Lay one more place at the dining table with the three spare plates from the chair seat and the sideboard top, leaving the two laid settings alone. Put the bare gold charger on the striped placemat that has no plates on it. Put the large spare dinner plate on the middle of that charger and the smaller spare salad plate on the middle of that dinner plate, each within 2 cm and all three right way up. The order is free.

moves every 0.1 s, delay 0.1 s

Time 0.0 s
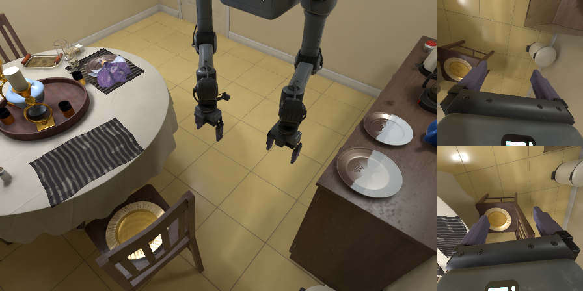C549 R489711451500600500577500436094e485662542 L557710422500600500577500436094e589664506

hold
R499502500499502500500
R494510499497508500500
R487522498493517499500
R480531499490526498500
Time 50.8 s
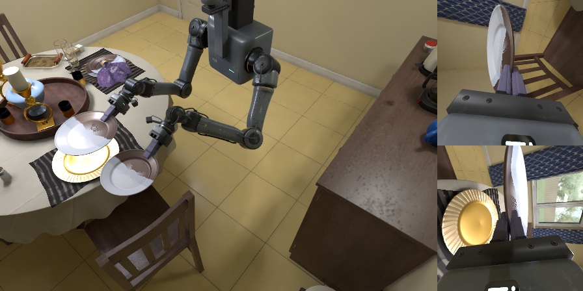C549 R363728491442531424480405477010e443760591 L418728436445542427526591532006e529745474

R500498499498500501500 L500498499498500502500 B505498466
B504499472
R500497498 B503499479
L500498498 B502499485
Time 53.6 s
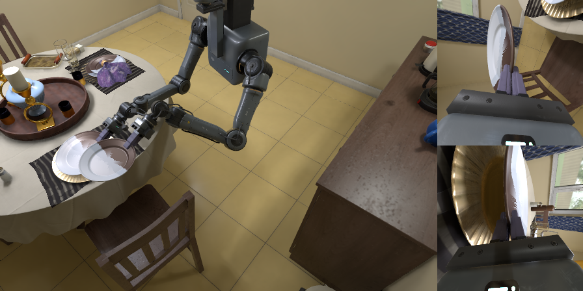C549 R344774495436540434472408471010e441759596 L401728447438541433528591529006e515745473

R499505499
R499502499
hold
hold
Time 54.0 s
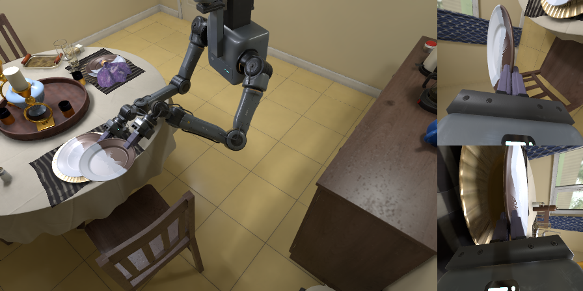C549 R344776495436540434472408472010e441759597 L401728447438541433528591529006e515745473

hold
hold
R499496498
R498496498
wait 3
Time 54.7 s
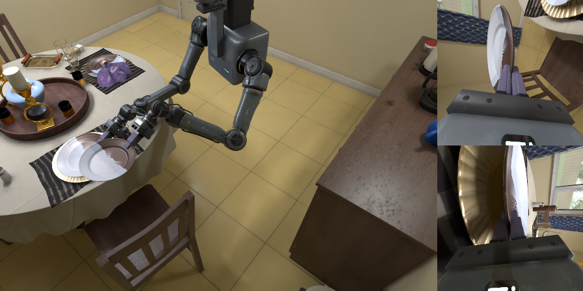C549 R344775494436540434472408471010e441759596 L401728447438541433528591529006e515745473

R499498499500500500513
hold
hold
hold
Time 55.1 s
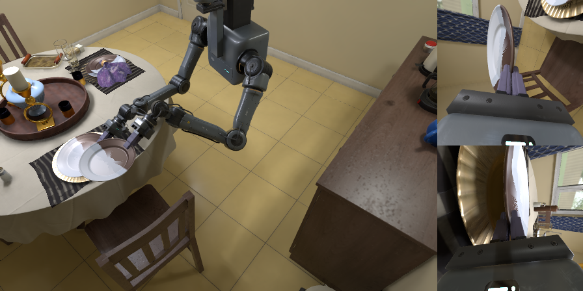C549 R344776494437542435470409470010e440759596 L401728447438541433528591529006e515745473

hold
hold
R500500500 L499498500
R503500504 L497500501499501501500
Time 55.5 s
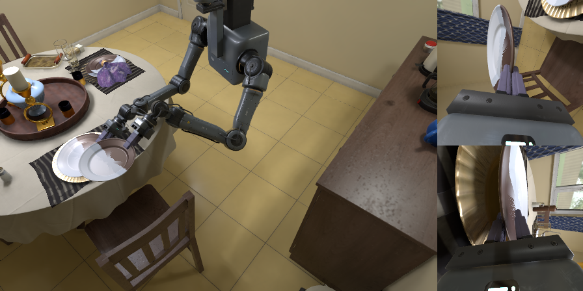C549 R344775494436541434471409471023e441759596 L401728447438541433528591529006e515745473

R507498508 L493502502499503501500
R510498511 L488505505499505501500
R512498512 L483508509499507501500
R511498512 L476512511499510501500
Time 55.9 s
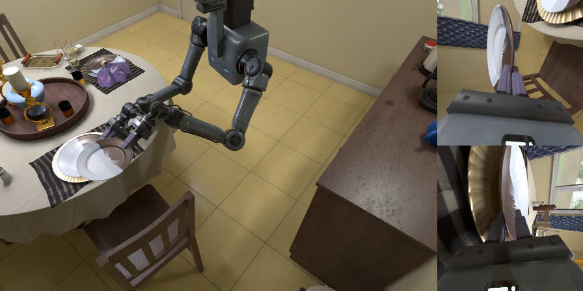C549 R348775499436540434471409471023e445763600 L396731450433541438531591528006e513748477

R512497513e509510513 L471514514499512501500
R513496514e510511515 L469516515499513501500
R515494517 L468515516499513501500
R519489522 L468516516499513501500
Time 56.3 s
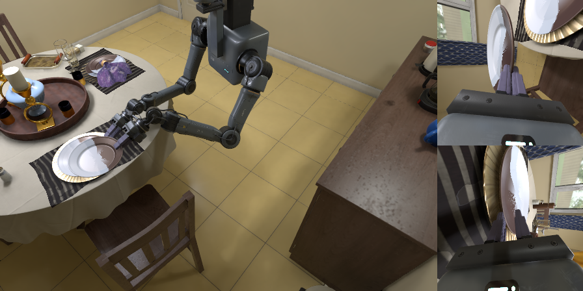C549 R353773504436540434472408472023e449767604 L384738455423542451535591522006e509753484

R520482529500500500527 L468516516499514501500
R511475535 L469517516499513501500
R500471539499500501500 L471515515499512502500
R493469540e503505515 L474511513499510502500
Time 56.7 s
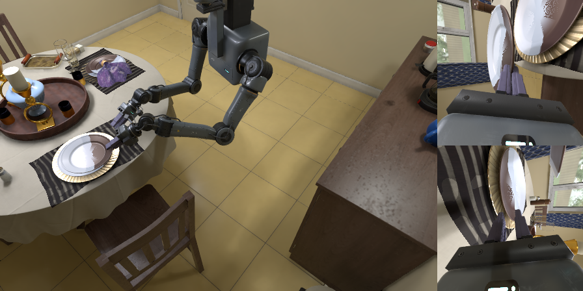C549 R360762520436539434472408472032e457773614 L369747464414542470540591513006e501753492

R492471537499500501500 L480508509499508501500
R493478527499500501500 L487504506499506501500
R496487516 L493501502
R498494507 L497500500500501502500
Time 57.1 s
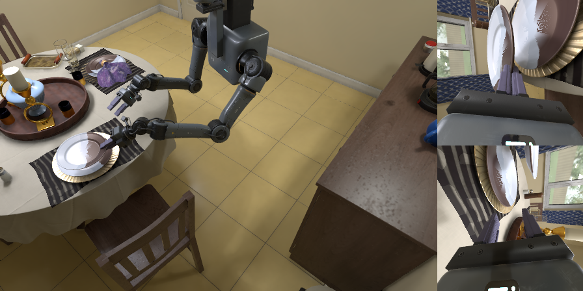C549 R358753533436538434473408473050e457773617 L363750467412542478541591509006e497750493

hold
L499498500
hold
hold
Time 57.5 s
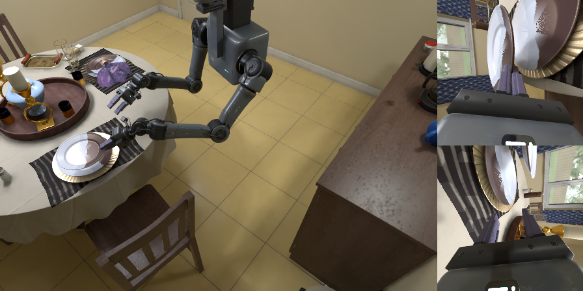C549 R357752533436538434473407473050e457773616 L362751467412542479541591509006e496750493

L500498500500500502500
R500500500
R501501500
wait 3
L497501502500500501500
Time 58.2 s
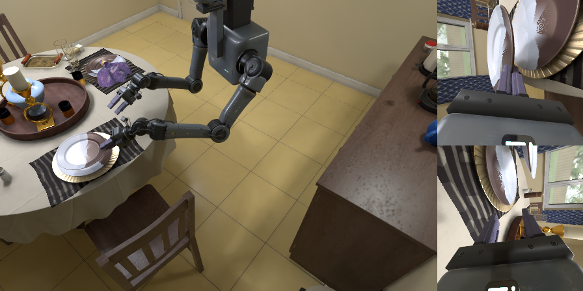C549 R358753533436538434473408473050e458773617 L362751467412542479541591510006e496750493

L493505507
L488512514500500499500e492496504
L484518520500500498500e488495507
L480523525501500498500e483496513
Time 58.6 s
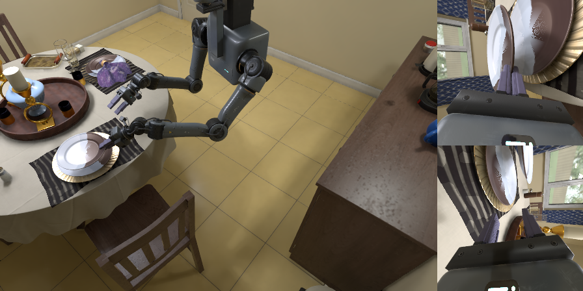C549 R358753533435538434473407473050e458773617 L358756473413545479544589510006e493749495

L478527529501500497500e482495516
L482526525500501498500
L487523517500501499500
L494520508
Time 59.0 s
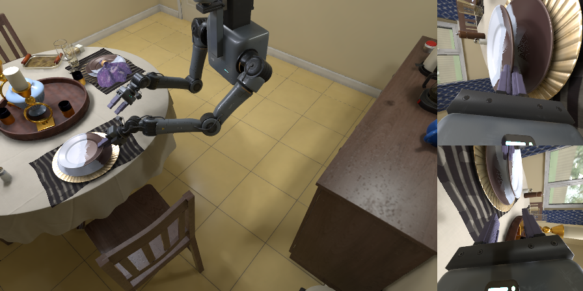C549 R358753533435538434473407473050e458773617 L350769483416551480549586511006e486746502

L498514503
L500510500
L499506500
hold
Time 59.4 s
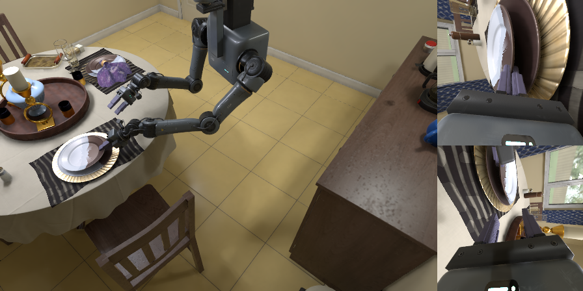C549 R358753533436538434473408473050e458773617 L350774484416551480549586511006e486747503

L499500500
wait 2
L500499500500500500500
L500500500500500499517
hold
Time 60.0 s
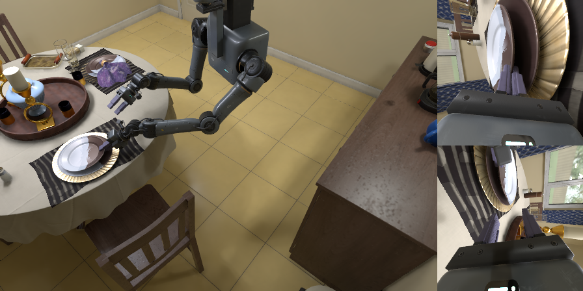C549 R358753533436538434473407473050e458773617 L349774484416551480549586511006e485747503

hold
hold
hold
hold
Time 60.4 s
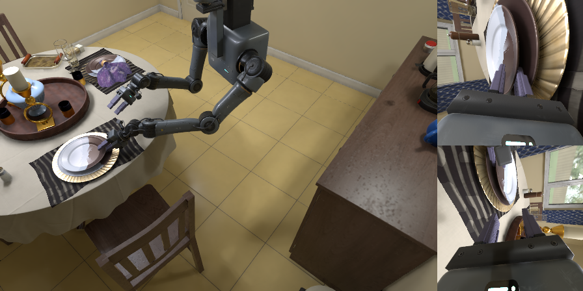C549 R358753533435538434473407473050e458773617 L349774484416551480550586511023e485747503

hold
L504498501
L509496502
L514496503
L516495503
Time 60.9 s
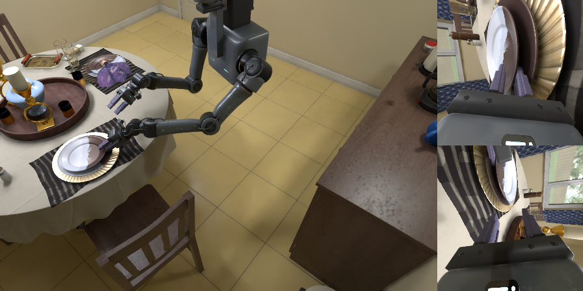C549 R358753533436538434473407473050e458773617 L352773485416551480550586511023e489750503

L518494504e517512494
L520490505e519512494
L525484505e522514495
L530477507500500501537e524515495
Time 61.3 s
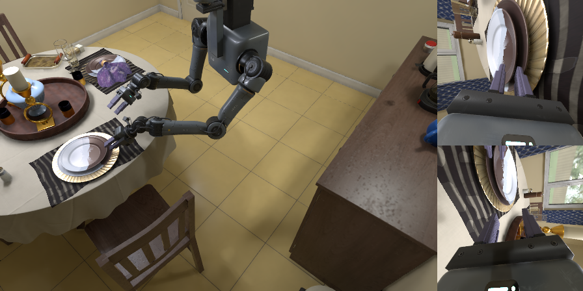C549 R358753533436538434473407473050e458773617 L359770487416551480550586511023e495754501

L532470508500500503500e526515495
L532465508499500505500
L531464507498500506500
L528467507499500505500
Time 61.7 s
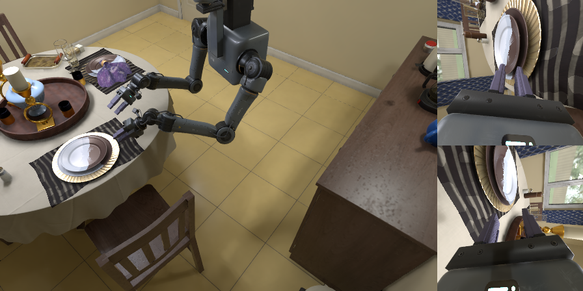C549 R358753533436538434473407473050e458774617 L375755490414546480545589510033e508762498

L521475505499500504500
L512484503
L505493501500500501500
hold
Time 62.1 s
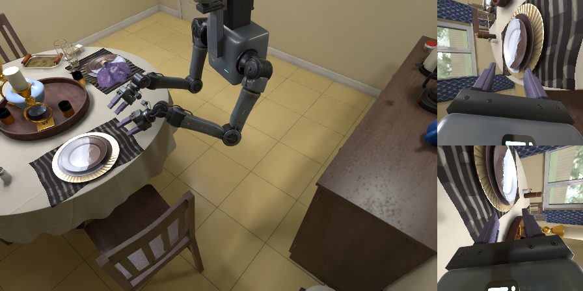C549 R358753533436538434473407473050e458774617 L383747492412542479541591509060e512763499

hold
hold
hold
L501500501
Le502499496
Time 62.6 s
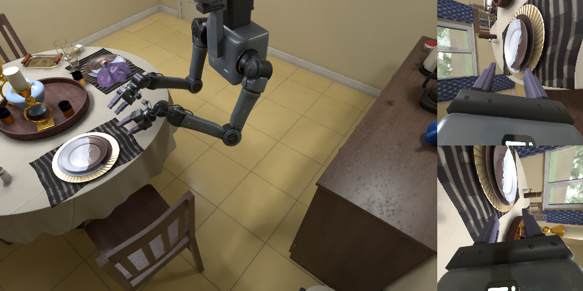C549 R358753533435538434473407473050e458774617 L383746492411541479540591509060e512764499

L501501501
hold
hold
hold
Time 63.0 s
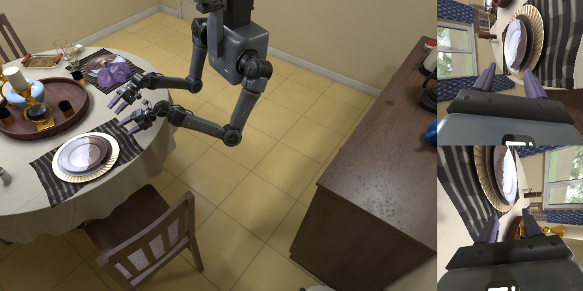C549 R358753533435538434473407473050e458774617 L383746492411541479540591509060e513763498

hold
hold
hold
hold
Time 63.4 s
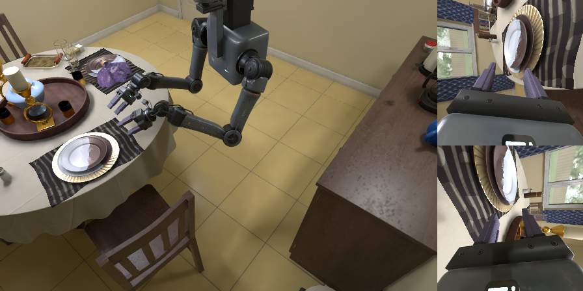C549 R358753533435538434473407473050e458774617 L383746492411541479540591509060e513763498

hold
hold
hold
hold
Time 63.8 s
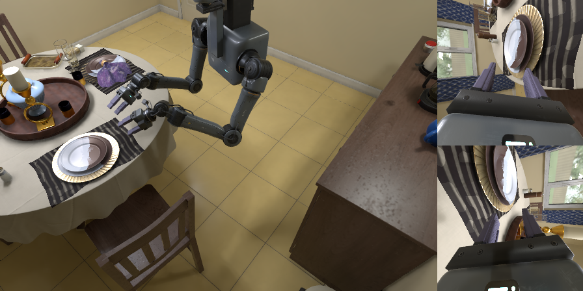C549 R358753533435538434473407473050e458774617 L383746492411541479540591509060e513763498

done
